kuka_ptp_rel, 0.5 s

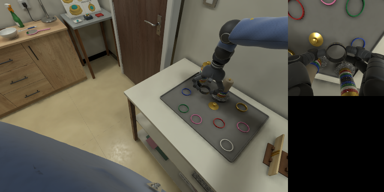R joints 102 5 -115 87 -66 12 78, 777 130 84, 1 1 -100, -8 100 0, 52, tips 0 -38 164, 15 36 164, -15 36 164. Torso joints 693. Camera 117 48 704, 49 41 -77, 64 -77 0

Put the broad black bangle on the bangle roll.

PTP_REL {A1 5.34, A2 3.43, A3 0.29, A4 -3.24, A5 -2.62, A6 6.50, A7 -6.83}
GRIP(36.7)
